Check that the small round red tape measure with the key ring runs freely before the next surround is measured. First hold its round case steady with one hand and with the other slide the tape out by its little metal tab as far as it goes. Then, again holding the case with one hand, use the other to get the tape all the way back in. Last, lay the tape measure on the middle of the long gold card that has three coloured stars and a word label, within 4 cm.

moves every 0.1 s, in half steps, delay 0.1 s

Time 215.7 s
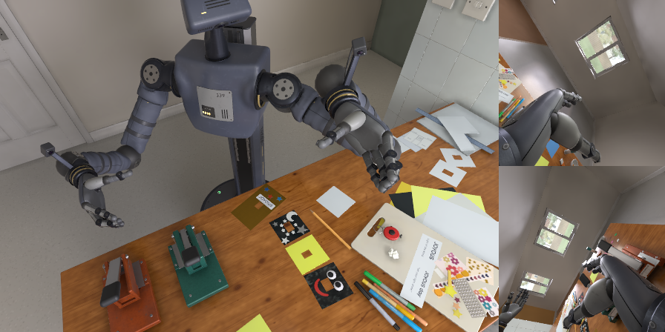C548 R419633352599487489492519402096t515488623i521606624m504606625r487607622l472604602e377691440 L541587331450496413416478549096t515512623i521394624m504394625r487393622l472396602e587649393

hold
R500496500 L500496500
R500486500e500486500 L500486500e500486500
R500474500e499472502 L500472500e500474500
R499462502e500462500 L499460502e500462500
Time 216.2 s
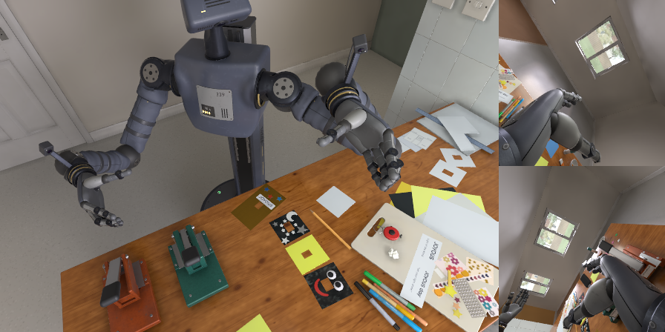C548 R419631352599487489492519402096t515488623i521606624m504606625r487607622l472604602e377690440 L541584330450496413416478549096t515512623i521394624m504394625r487393622l472396602e587648393

R499452502e499456497 L499452502e499452497
R500448500e497452496 L500448500e501450498
R500450500e499454497 L500452500e501452498
R500456500e500458500 L500456500e500458500
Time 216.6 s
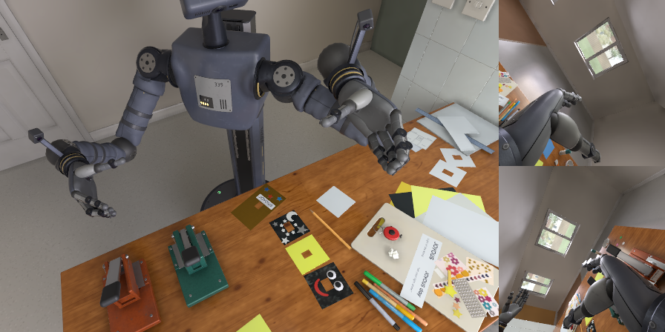C548 R419621352599487489492519402096t515488623i521606624m504606625r487607622l472604602e376681440 L541574331450496413416478549096t515512623i521394624m504394625r487393622l472396602e587638393

R502458501e500458500 L500458500e500460500
R500460500e499460502 L500460500e500460500
R499460502e500460500 L499460502e500460500
R499460502e500460500 L499460502e500460500
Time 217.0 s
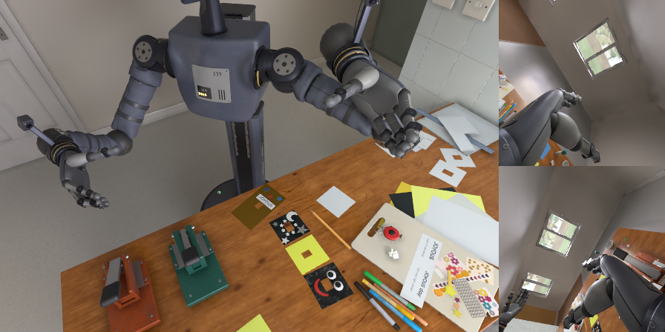C548 R420611352599487489492519402096t515488623i521606624m504606625r487607622l472604602e376671440 L541565331450496413416478549096t515512623i521394624m504394625r487393622l472396602e587628393

R500462500e502460501 L500462500e501462503
R500460500e500458500 L500458500e502460501
R500458500e500458500 L500458500e500458500
R500458500e500458500 L500458500e500460500
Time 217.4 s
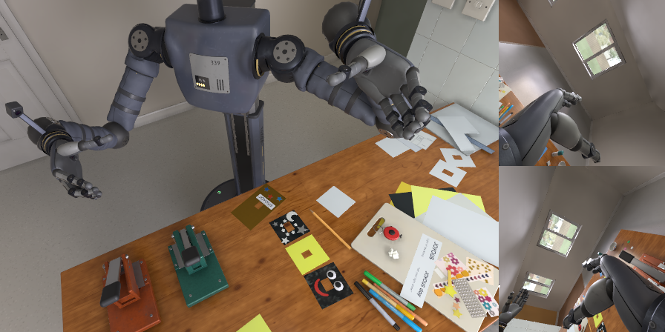C548 R420603352599487489492519402096t515488623i521606624m504606625r487607622l472604602e376663440 L541556331450495413416478549096t515512623i521394624m504394625r487393622l472396602e587620393

R500464500e503462504 L499464502e501466503
R500476500e504470506 L499476502e500476504
L500490500
R500498500
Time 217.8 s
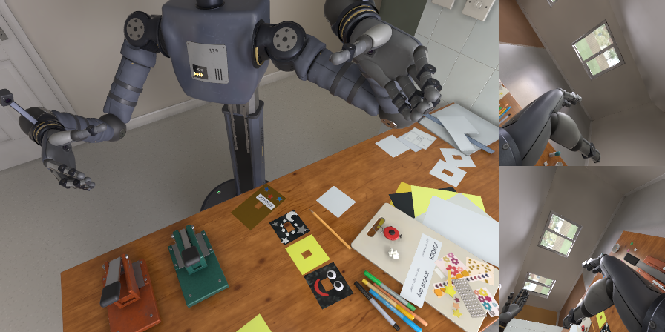C548 R419596352599487489492519402096t515488623i521606624m504606625r487607622l472604602e377654440 L540549331450496413416478549096t515512623i521394624m504394625r487393622l472396602e587612393

hold
hold
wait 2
Li499500500m500505500r500501500
Li497500500m500529496r500518501l500505503
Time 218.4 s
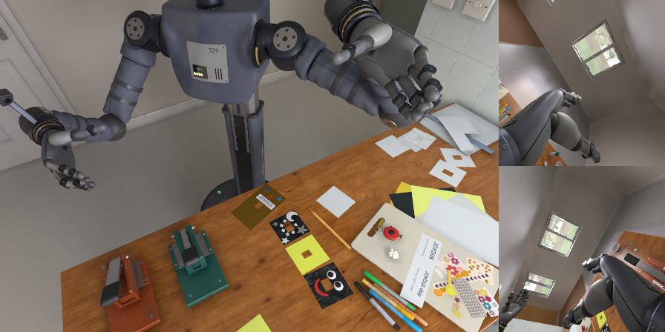C548 R420596352599487489492519402096t515488623i521606624m504606625r487607622l472604602e377654440 L540549331450496413416478549096t515512623i521394624m504394625r487393622l472396602e587612393

Li496500500m501553477r501547490l503533506
Li495500500m502551460r502562461l507560489
Lm502530456r502543450l507556460
Lr501516459l502528455
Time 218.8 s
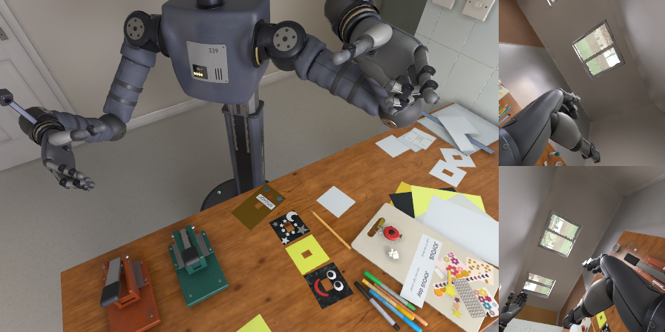C548 R420596352599487489492519402096t515488623i521606624m504606625r487607622l472604602e377654440 L540549331450496413416478549076t515512623i517395624m505447602r488443608l476433607e587612393

Lr501502481l501505473
Ll501499492
Lm500500499r500500498l501500498
Ll501500498
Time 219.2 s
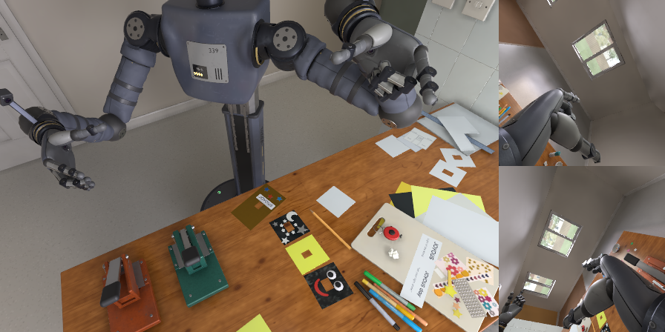C548 R420596352599487489492519402096t515488623i521606624m504606625r487607622l472604602e377654440 L541549331450496413416478549072t515512623i515395624m506456575r490460567l479462563e587612393

Lr500500499
Ll500500498
hold
Ri499500500m500493500r500499500
Ri497500500m500467494r500480501l501492504 Ll500499499
Ri495500500m501445473r501448487l503463506
Ri495500500m502450457r502438457l507439486
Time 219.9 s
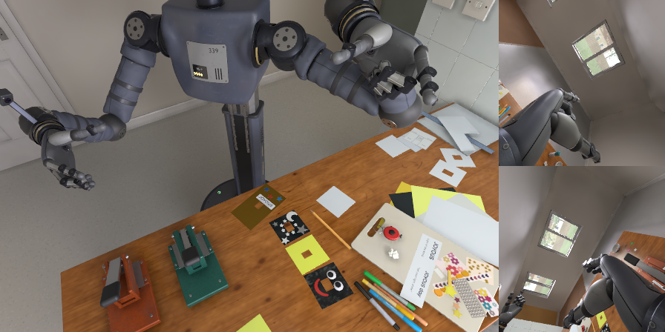C548 R420596352599487489492519402096t515488623i520606624m504593625r487601622l472602603e377654440 L541549331450496413416478549072t515512623i515395624m506456575r490460566l479461560e587612393

Rm502474461r502460447l506448460
Rl504475456
Rm500498493r501499488
Rm500499495r500500498
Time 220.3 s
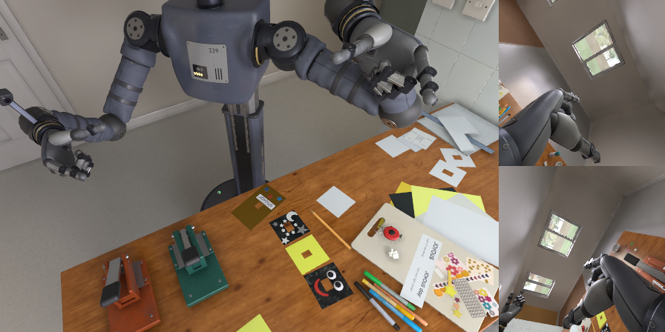C548 R420596352599487489492519402072t515488623i515605624m506544579r490540571l479538571e377654440 L541549331450496413416478549072t515512623i515395624m506456575r490460566l479461560e587612393

Rr500500498
Rr500500498l501500498
Rr500500498
Rr500500498l500500498
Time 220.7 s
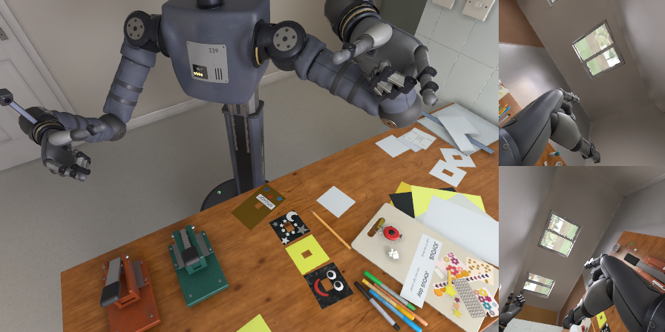C548 R420596352599487489492519402072t515488623i515605624m506543574r490540568l479539562e377654440 L541549331450496413416478549072t515512623i515395624m506456575r490460566l479461560e587612393

L502502501t500496501i500509502
Rl500500499 L510516502499498502500t500488502i500517499
L519532502497498501500t500489501i500516497
L530550503495496502500t500489499i500512489
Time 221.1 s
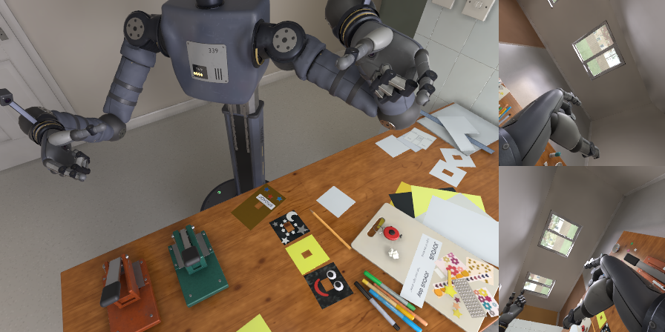C548 R419596352599487489492519402072t515488623i515605624m506543574r490540566l479539560e377654440 L542552331451495413416478549057t515504625i515409624m506456575r490460566l479461560e587614394

L542562505494492504500t500490494i501510485
L553576505495488506500t500489487i500504492
L562588505494484508500t500489486i500502496e456622561
R499500502 L569594504494480508500t500491498i500505498m500500499r500500499l500500499e450618576
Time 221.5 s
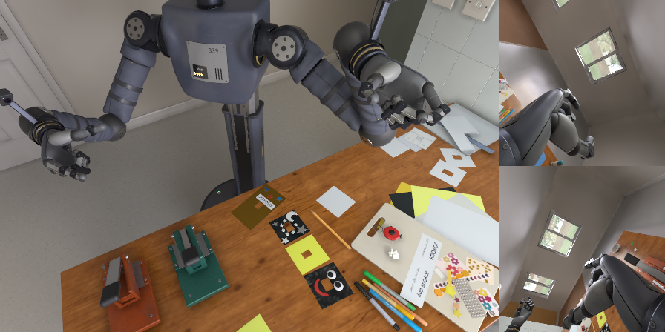C548 R420596352599487489492519402072t515488623i515605624m506543574r490540566l479539560e377654440 L552566332457490410414477544036t516489616i515420611m506456575r490460566l479461560e582635401

L573596504496478509500t499502501i500501497r500499500l501500500e445604582
L572596503499476511500t500500497i500499500r500500501e443584577
L571596500501474512500t500494496i500504500m500500499r500500499l500500499e445566569
L570594498506472512500t500500496i500500499m500500501r500501500l500501500e449552556
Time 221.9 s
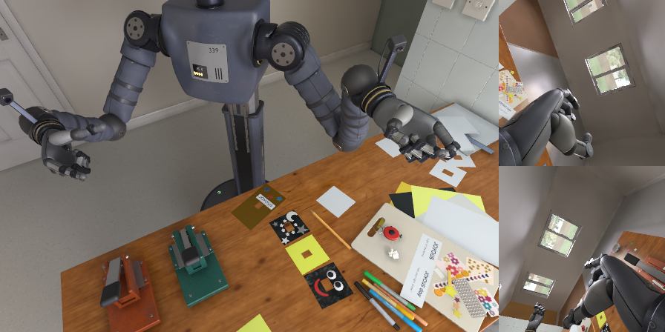C548 R420596353599487489492519402072t515488623i515605624m506543574r490540566l479539560e377654441 L569587332473485405409471530032t516486612i516421609m506456574r490460566l479461560e571657418

L570596498512470512500t500499500i501502498m500500501r500500499l500500499e453540542
L564596500516468512500t501494497i501506497m500500497r500499498l500500498e459528529
L560598500521468512500t500501497i499498500m499500500r500500501l500500501e466522519
L555602500525470512500t500503498i499496501m500500501r500500501l500500501e473516509
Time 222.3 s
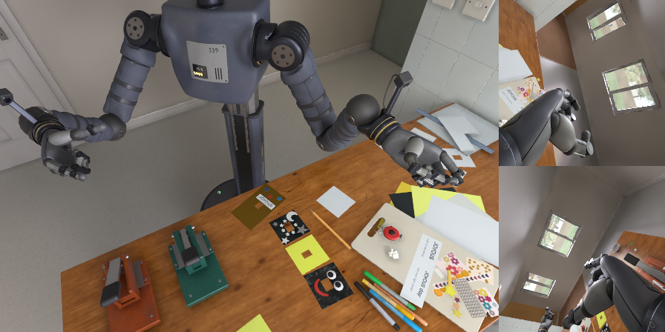C548 R419596352599487489492519402072t515488623i515605624m506543574r490540566l479539560e377654441 L584608332496493400408462506024t516481609i517427607m506456572r490460564l479461558e561666428

L551604500532470513500e479510501
L543604503539472512500e487504494
L537606506543474512500e494500488
L530608512548476512500e499498484
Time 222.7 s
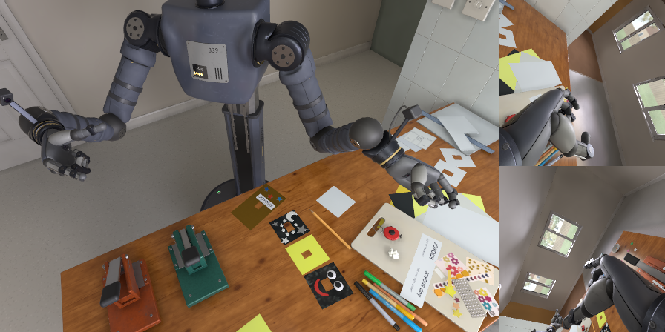C548 R419596352599487489492519402072t515488623i515605624m506543574r490540566l479539560e377654441 L595632333517519403413456476031t516485608i516422608m506456574r490460566l478461559e556669429

L520606514552478512500e503494479
L512602517557482511500e507492477
L504596520557486511500e508490475
L493590523559490511500e508490475
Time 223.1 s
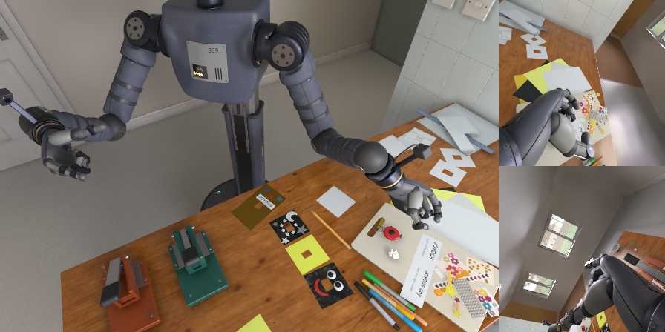C548 R419596352599487489492519402072t515488623i515605624m506543574r490540566l479539560e377654441 L600657337527556422422465448031t516485608i516422608m506456574r490460566l478461559e557668426

L487582527559494511500e508490475
L483572527555496511500e507490477
L479562525551498509500e498494477
L480548524545500508500e457508469
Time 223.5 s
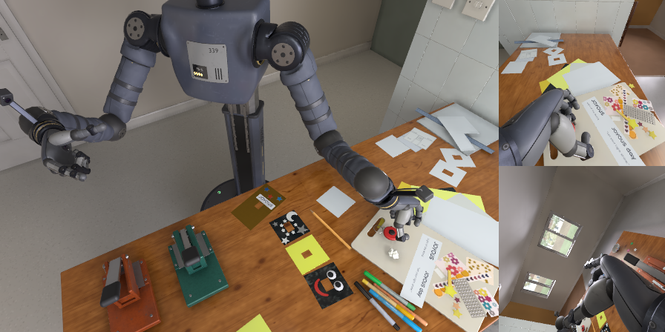C548 R419596352599487489492519402072t515488623i515605624m506543574r490540566l479539560e377654441 L597675344525584453427485433031t516485608i516422608m506456574r490460566l478461559e558666421

L480536519536502508500e428516466
L482528514525502508500e441512476
L488520507516502503500e470506488
L496512505e488502497
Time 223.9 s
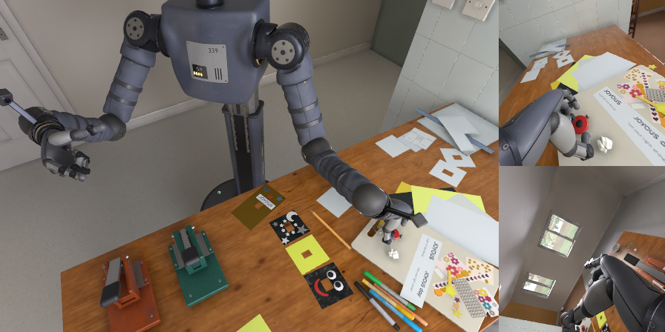C548 R419596352599487489492519402072t515488623i515605624m506543574r490540566l479539560e377654441 L593683348520595475427497432031t516485608i516422608m506456574r490460566l478461559e547668415

hold
L502500501
hold
hold
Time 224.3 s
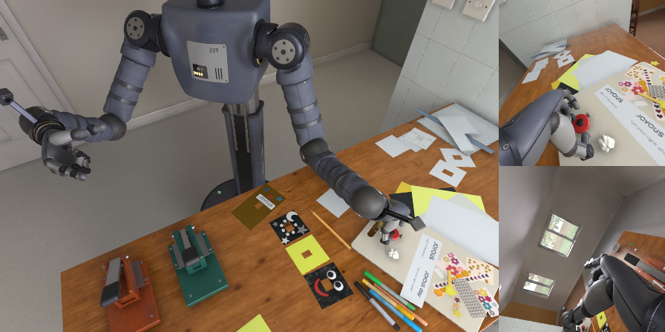C548 R420596352599487489492519402072t515488623i515605624m506543574r490540566l479539560e377654441 L592684348520595476426498432031t516485608i516422608m506456574r490460566l478461559e546668415

hold
hold
hold
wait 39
L502498501500508500500e493504505
